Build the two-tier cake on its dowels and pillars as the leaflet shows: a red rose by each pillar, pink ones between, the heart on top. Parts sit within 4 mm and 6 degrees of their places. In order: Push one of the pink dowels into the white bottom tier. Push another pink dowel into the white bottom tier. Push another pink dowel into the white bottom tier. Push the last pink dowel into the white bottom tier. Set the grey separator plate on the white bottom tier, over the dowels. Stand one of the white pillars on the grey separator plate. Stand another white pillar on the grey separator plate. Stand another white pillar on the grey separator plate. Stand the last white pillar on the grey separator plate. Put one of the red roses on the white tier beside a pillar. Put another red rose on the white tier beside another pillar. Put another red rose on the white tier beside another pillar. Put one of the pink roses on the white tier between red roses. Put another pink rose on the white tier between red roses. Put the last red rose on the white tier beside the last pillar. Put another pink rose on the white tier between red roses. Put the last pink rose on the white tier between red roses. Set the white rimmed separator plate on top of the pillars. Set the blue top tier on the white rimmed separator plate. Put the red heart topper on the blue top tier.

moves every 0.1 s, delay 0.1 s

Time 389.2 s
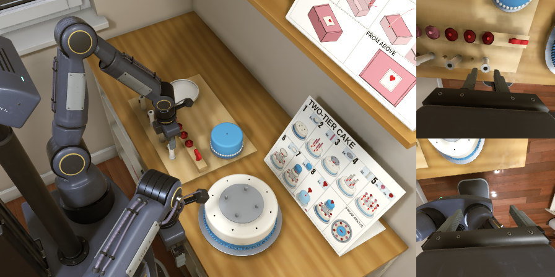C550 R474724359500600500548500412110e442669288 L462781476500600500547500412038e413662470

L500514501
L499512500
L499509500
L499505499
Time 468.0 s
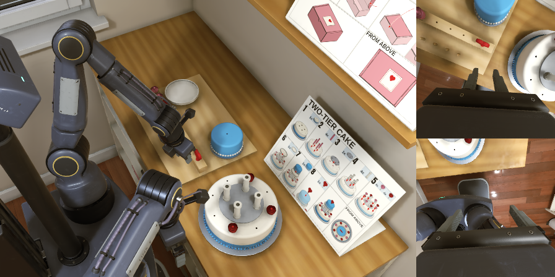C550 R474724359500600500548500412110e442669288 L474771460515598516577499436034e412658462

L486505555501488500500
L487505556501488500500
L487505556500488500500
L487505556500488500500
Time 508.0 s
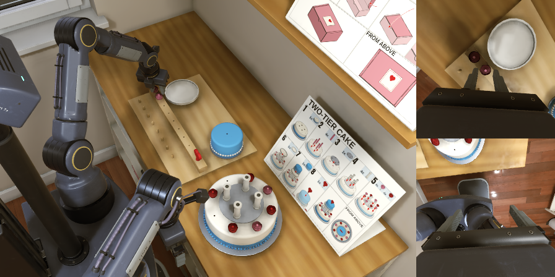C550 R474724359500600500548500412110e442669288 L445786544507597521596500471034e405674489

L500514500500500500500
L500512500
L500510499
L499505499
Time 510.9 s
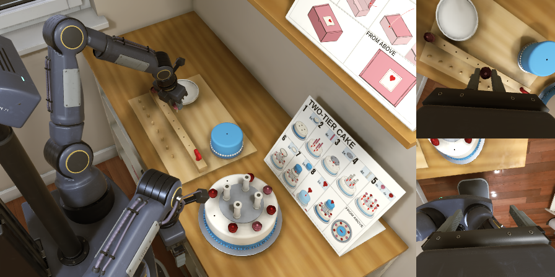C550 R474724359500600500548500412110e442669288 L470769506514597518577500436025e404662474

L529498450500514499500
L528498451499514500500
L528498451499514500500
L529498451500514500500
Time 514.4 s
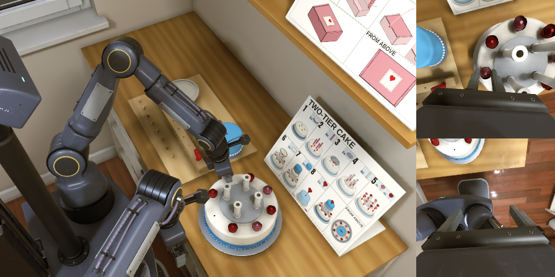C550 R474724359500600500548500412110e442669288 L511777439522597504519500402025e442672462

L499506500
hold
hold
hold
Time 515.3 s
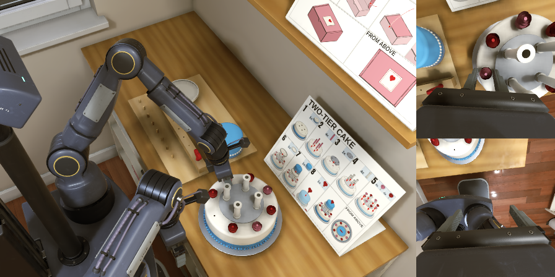C550 R474724359500600500548500412110e442669288 L511779439522597504519500402034e443672462

L498489501
L497477503500499500500
L494464508500498500500
L489460517500496500500
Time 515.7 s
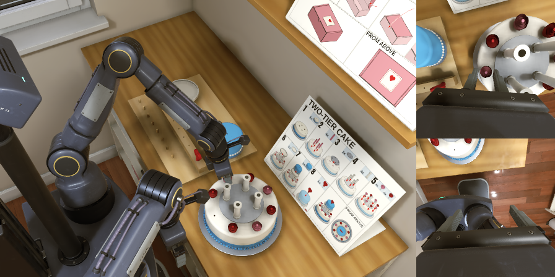C550 R474724359500600500548500412110e442669288 L511775439522597504520500402034e440670463

L482463529500493500500e464485512
L475476540500491500500e464488514
L472489546500490500500
L471500548500489500500
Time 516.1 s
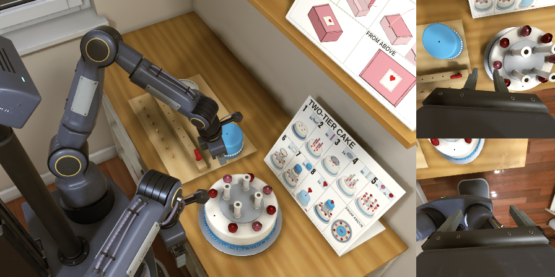C550 R474724359500600500548500412110e442669288 L504760450522597506528500404034e426664467

L471506547500488500500
L471507546500489500500
L470508547500489501500
L470508548500489500500
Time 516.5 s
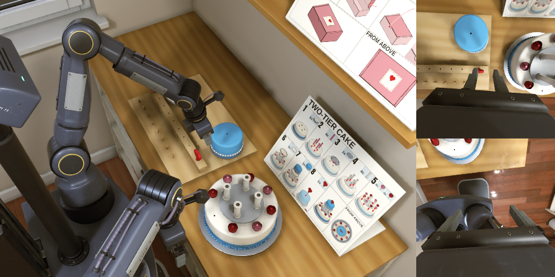C550 R474724359500600500548500412110e442669288 L491762472521597510545499411034e412662471

L471508547500489500500
L471507548501489500500
L471507547501489500500
L471507546500489500500
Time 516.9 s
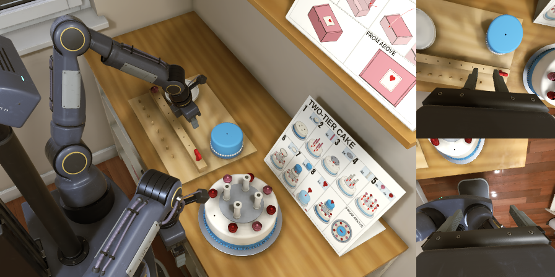C550 R474724359500600500548500412110e442669288 L479766492519597513559500419034e405661473

L470507547500488500500
L471507547501489500500
L471507547501489500500
L471508547500489500500
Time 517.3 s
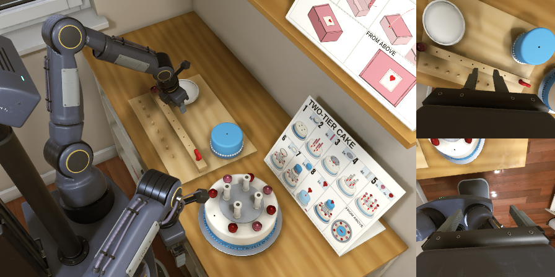C550 R474724359500600500548500412110e442669288 L466769511516597516571500429034e402663476

L470508547500489500500e494509514
L471508547500489500500e494510515
L471507546501489500500e496511515
L471508546501489500500
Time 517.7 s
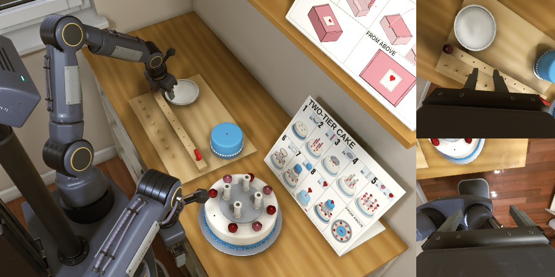C550 R474724359500600500548500412110e442669288 L454773531514598517581499442034e399667482

L471511545500489500500
L474514542500490500500
L478518535501491500500
L484519525501494500500
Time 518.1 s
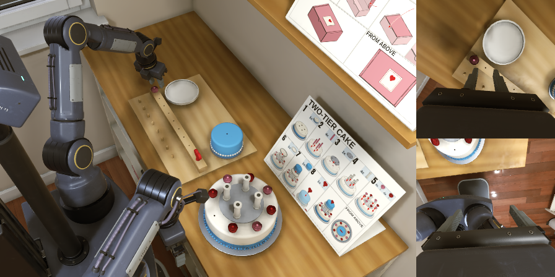C550 R474724359500600500548500412110e442669288 L443778549511598519589499455034e399674489

L491516512501497500500
L497509504
hold
L499500499
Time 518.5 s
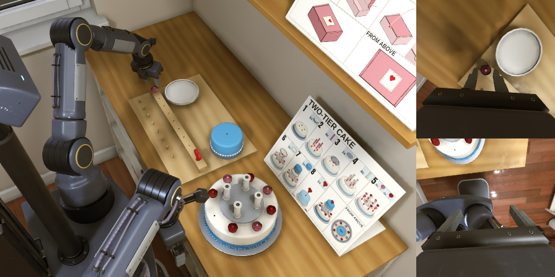C550 R474724360500600500548500412110e442669288 L440784554510597520591499458034e400677492

hold
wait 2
L500499499
L501499498
hold
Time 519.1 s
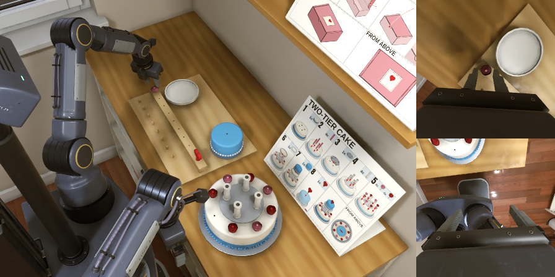C550 R474724359500600500548500412110e442669288 L440784554510597521591500458034e400677492

hold
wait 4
L500504499
L500510499500499501500
L500514499
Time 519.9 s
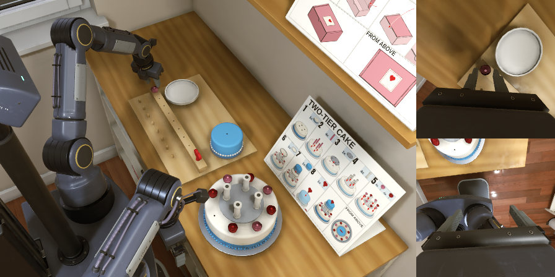C550 R474724359500600500548500412110e442669288 L440786554510597521591500458034e401678493

L500514499
L500512499
L499509499
L499505499
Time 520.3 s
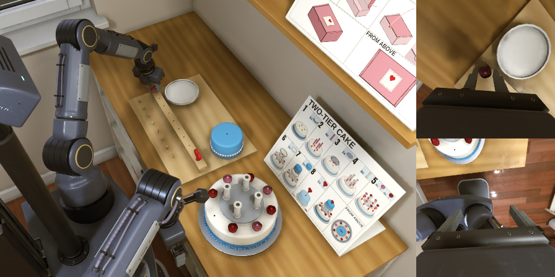C550 R474724360500600500548500412110e442669288 L440791554509597520591500459034e402680495

hold
hold
L500498499500500500497
L500498499500500500496
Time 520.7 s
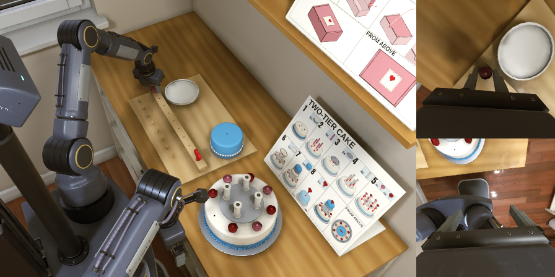C550 R474724359500600500548500412110e442669288 L440792554509598520591501459034e403680495

hold
hold
L499499500500500500497
hold
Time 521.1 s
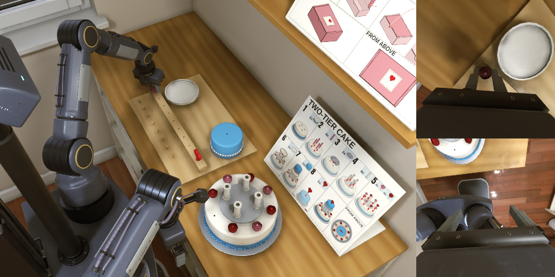C550 R474724359500600500548500412110e442669288 L440792554509598520591501459028e403680495

L499500499500500499497
hold
L499498499500500500500
L500492499
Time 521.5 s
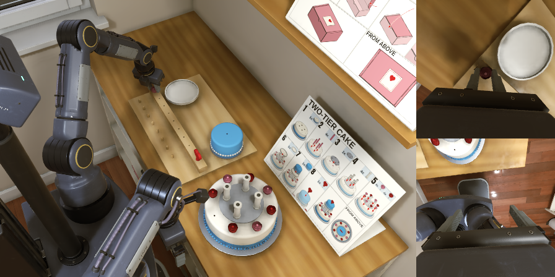C550 R474724359500600500548500412110e442669288 L440792554509597520591500459026e402680495

L500484499
L500475498
L501468495500501500500
L506462485500504500500
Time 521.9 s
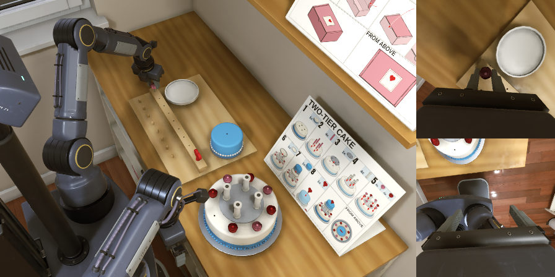C550 R474724360500600500548500412110e442669288 L440783554509597520591500459026e401676492

L510460472500507500500
L515468460500510500500
L518480453500512500500
L521489448499514500500
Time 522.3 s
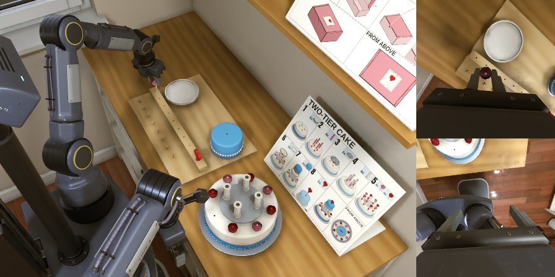C550 R474724359500600500548500412110e442669288 L446770539512597519585500447026e397666481

L520494447499514500500
L521497445500514500500
L520497447500513500500
L521497447500514500500
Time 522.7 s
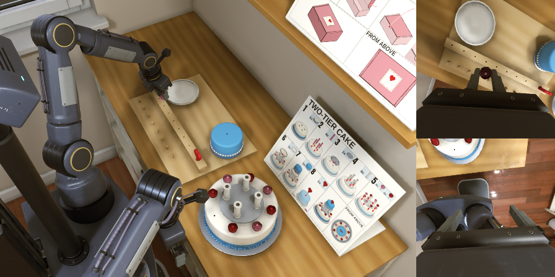C550 R474724359500600500548500412110e442669288 L455769517515597517573500431026e396661474

L521497446499514500500e498496491
L521497447499513500500e499497494
L521497446499514500500
L520496447500514500500
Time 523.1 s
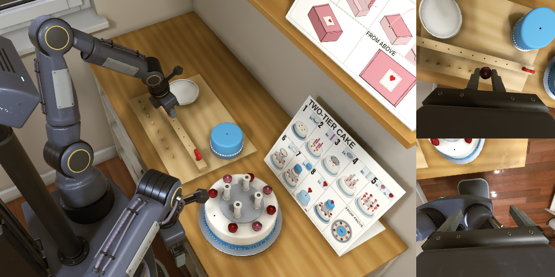C550 R474724359500600500548500412110e442669288 L465767495518598513557500418026e396660470

L520497446500514500500
L520497447499514499500
L521497446499514499500
L520497447500514500500
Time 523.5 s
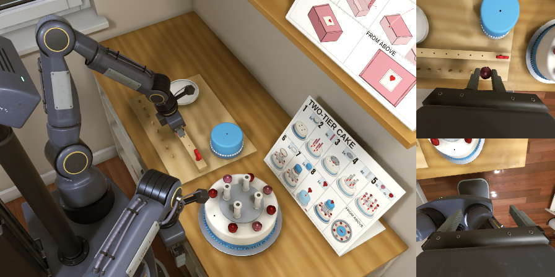C550 R474724359500600500548500412110e442669288 L474766473521597509540500408026e401659469

L520497447500514500500
L520497447499514500500
L520497447499513500500
L520497447500513500500
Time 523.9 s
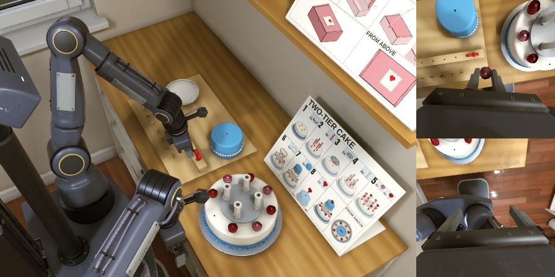C550 R474724359500600500548500412110e442669288 L482765451522597505521500402026e411660467

L520497445500514500500
L520496447499514499500
L520497447499514499500e533508492
L519499448500514500500
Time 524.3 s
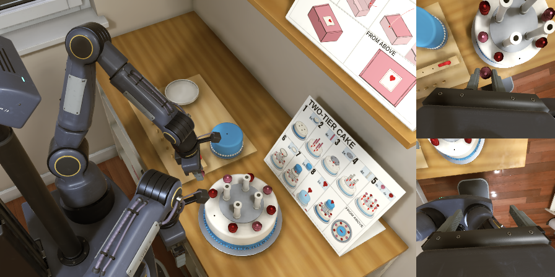C550 R474724359500600500548500412110e442669288 L492764428523597500501500400026e424662464

L519501449500513500500
L517507453500512499500
L513512461499510499500
L508514476499507500500
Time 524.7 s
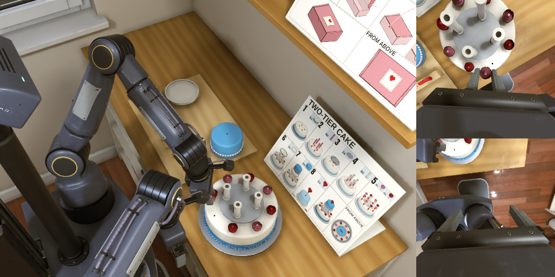C550 R474724359500600500548500412110e442669288 L499767409522597497484500401026e439666457

L504512489
L500507497
hold
hold
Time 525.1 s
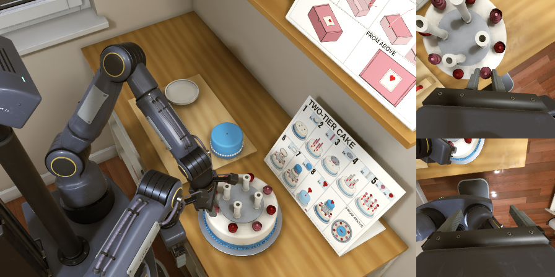C550 R474724359500600500548500412110e442669288 L500770406522597495481500402026e442668455

L499499501
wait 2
L499499501
L499499502
hold
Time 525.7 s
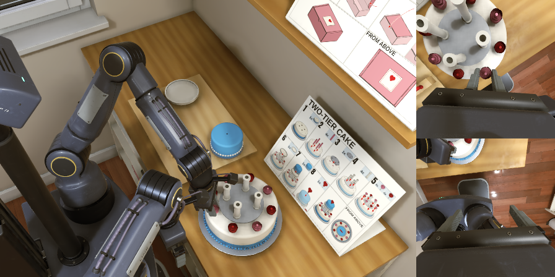C550 R474724359500600500548500412110e442669288 L500770406522597495481500402026e442668455

hold
L498500500
hold
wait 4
L501502501
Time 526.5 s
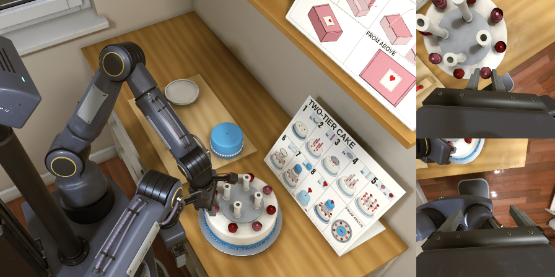C550 R474724359500600500548500412110e442669288 L500771407522597495481500402026e442668455

L502505502
L501507502
L499507501
L498509500501501500500
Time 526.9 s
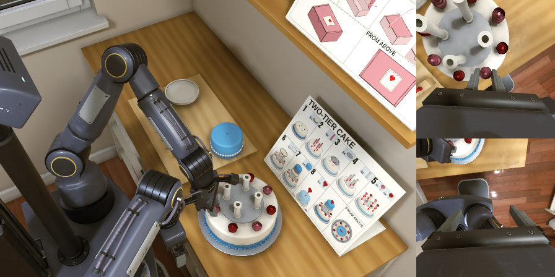C550 R474724359500600500548500412110e442669288 L501773407522597495481500402027e444669455

L498513500
L499513500
L499511501
L499506500
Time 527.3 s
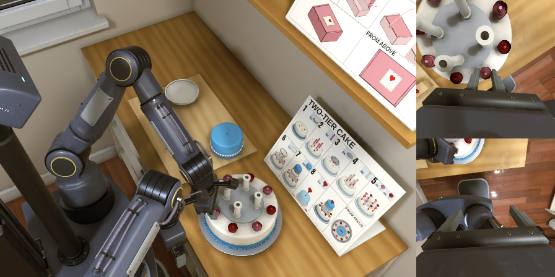C550 R474724359500600500548500412110e442669288 L501778407522598496480500402026e447671454

hold
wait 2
L499499501500500499508
hold
hold
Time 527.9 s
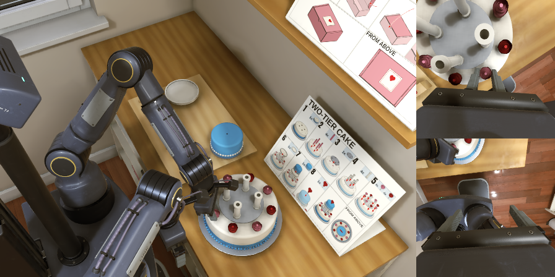C550 R474724359500600500548500412110e442669288 L501779407522597496480501402026e447671453

hold
L499496500
L498490501
L497480507500499501497
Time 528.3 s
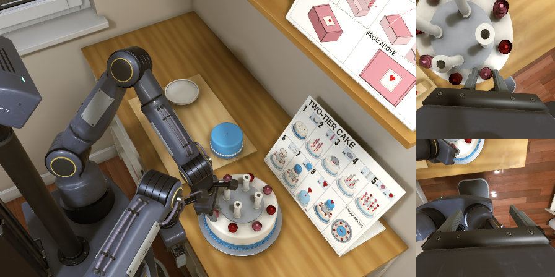C550 R474724359500600500548500412110e442669288 L501778407523597496480501402034e446671453

L495471518500498501500
L493471531500496501500e473491524
L490479543500495502497
L489490550500494503500
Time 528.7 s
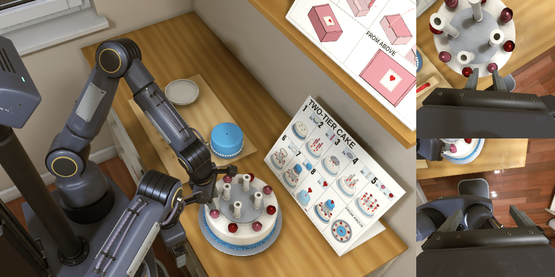C550 R474724359500600500548500412110e442669288 L500768414522598497483501401031e438667459

L488499553500494503497
L488503555500493503500
L488504554501493503497
L488504554501493502500
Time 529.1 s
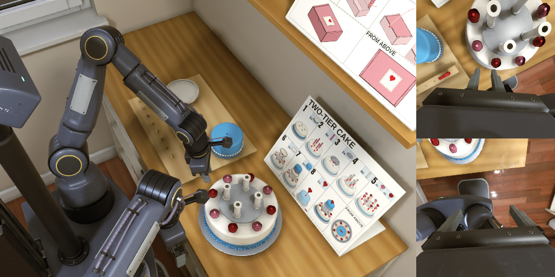C550 R474724359500600500548500412110e442669288 L494767439517598498494500400022e425666470

L488504553500493502500
L488504554500494503500
L489504554501494503500
L489505553501494503500
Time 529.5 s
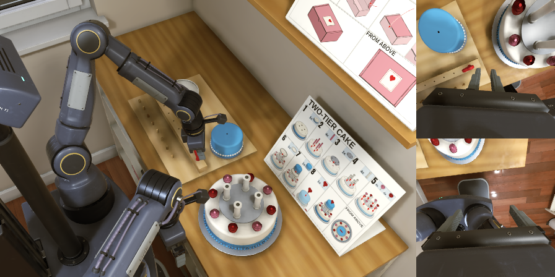C550 R474724359500600500548500412110e442669288 L489769461514599500503500400022e417666476

L488504554500493502497
L488504554500493502500e488508515
L488504554500493503500
L488504552500494503500
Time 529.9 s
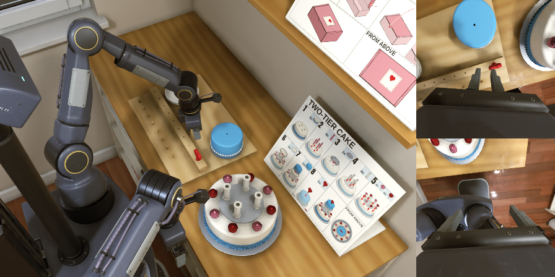C550 R474724359500600500548500412110e442669288 L485770481511599501511500401022e414668480

L488504552500494502500
L488504553500493502500
L489504553500493503500
L488504553500494503500
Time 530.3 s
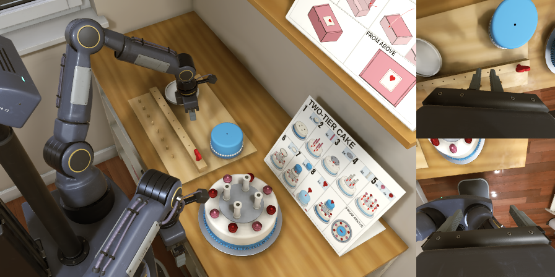C550 R474724359500600500548500412110e442669288 L480772503507600501520499402019e411673486

L489505551500494502500
L488508552500493502500
L489513551500494502500
L490520544500495502500
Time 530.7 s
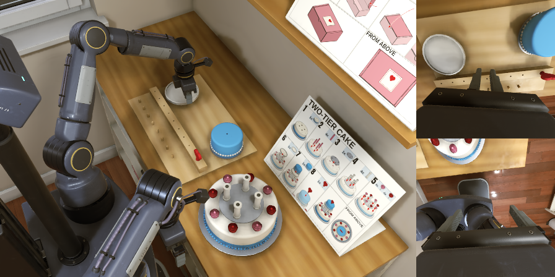C550 R474724359500600500548500412110e442669288 L475776528502600500531499405019e413682494

L492527532500496502500e507527519
L495526519500497501500
L498520509
L500511502
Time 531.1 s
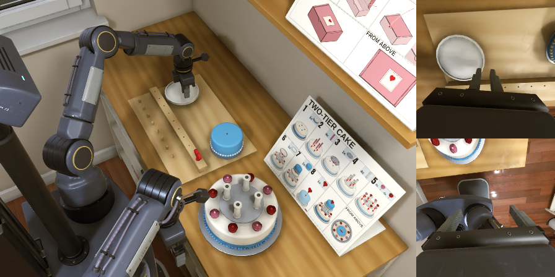C550 R474724360500600500548500412110e442669288 L472786540500600499536499407019e416691500

L499504499
L499500499
hold
hold
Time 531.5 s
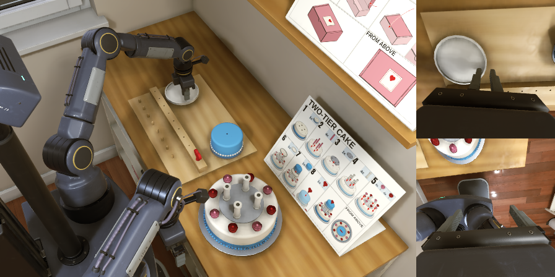C550 R474724359500600500548500412110e442669288 L472788540500600500536499407019e416692501

hold
hold
L500498498
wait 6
L499505499
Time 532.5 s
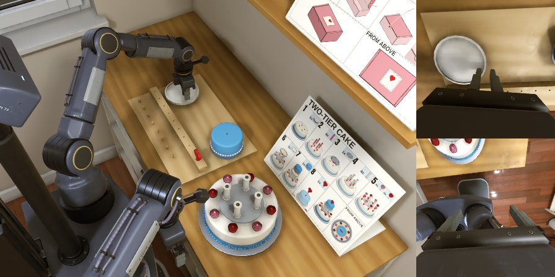C550 R474724359500600500548500412110e442669288 L472788540500600500536499407019e416691501

L500511500
L500516500501500500500
L501517501
L500516499
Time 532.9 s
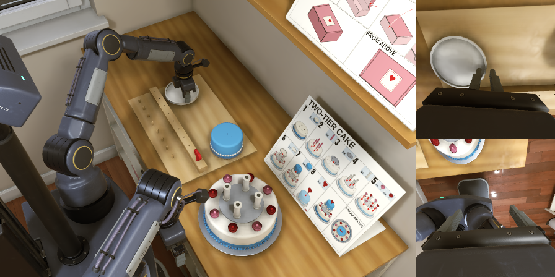C550 R474724359500600500548500412110e442669288 L473794540500600500536500407019e417694502

L500511500
L499505499
hold
hold
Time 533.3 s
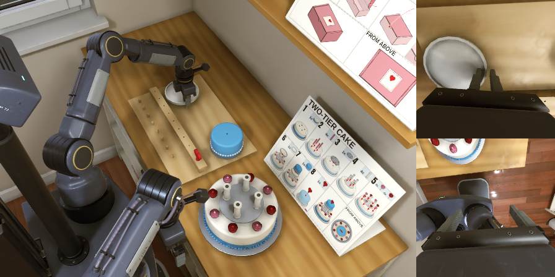C550 R474724359500600500548500412110e442669288 L473797540500600500536500407019e418696503

L499499499500500500481
hold
hold
hold
hold
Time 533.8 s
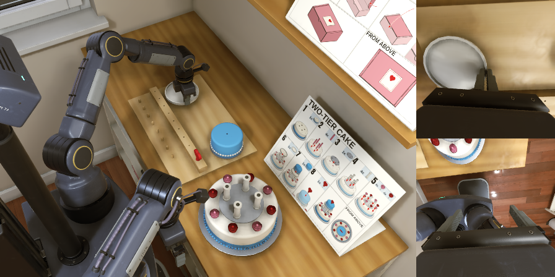C550 R474724359500600500548500412110e442669288 L473797540500600500536500407004e418696503

hold
L500498499
L500493499
L500486498500501500500
L501475491500504500500
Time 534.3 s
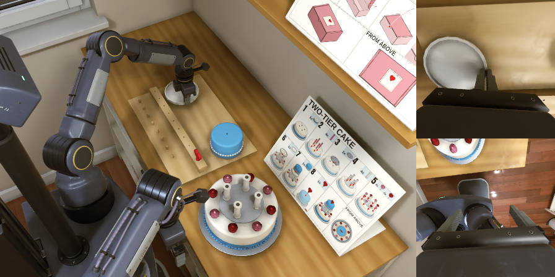C550 R474724360500600500548500412110e442669288 L473795540500600500535500406004e418695502

L503467482500507500500
L507465472501511500500
L508468463500514501500
L509472458500516501500
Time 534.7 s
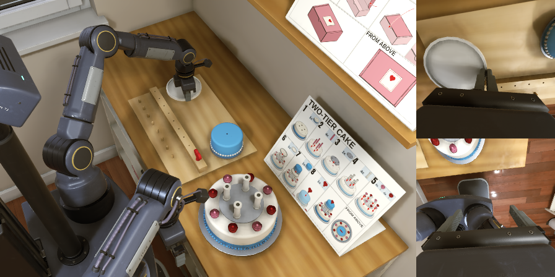C550 R474724359500600500548500412110e442669288 L475783532500600501524501403004e416687498

R500500500 L510474457500516500500
R501502505501498499500 L508478462500513500500
R503505513502495497500 L506481468500510500500e496489491
R507509526503491495500 L504486478500506500500
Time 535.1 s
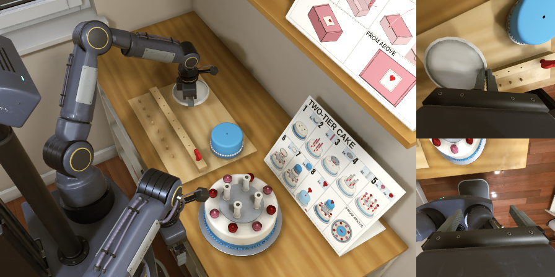C550 R475725362502600501551500414110e443668289 L479773514500600501502501400004e414677490

R510512537504487493500 L502490487500503500500
R511514544505485492500 L501495494
R511516547507483492500
R511516547508483493500
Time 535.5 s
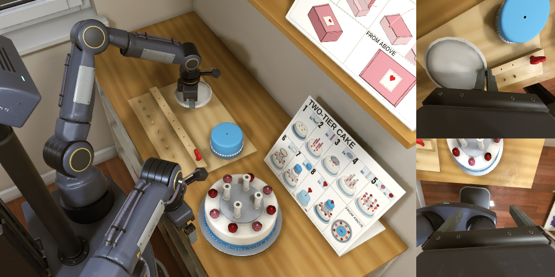C550 R480731379511599509567500426110e450661300 L480770511500600501499501400004e413676489

R511516547508483493500
R511515547509484493500
R511515549509483493500
R511515549509483494500
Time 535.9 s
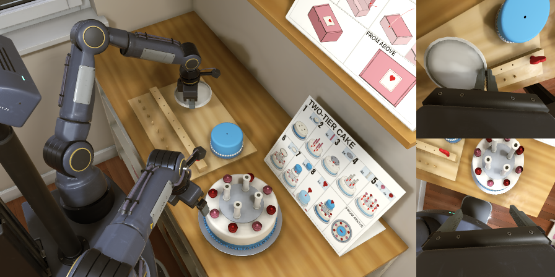C550 R484738399516596523583500444110e457655314 L480770511500600501499501400004e413676489

R511515549510483494500
R511515548511483495500
R511515548511484496500
R510515547510484496500
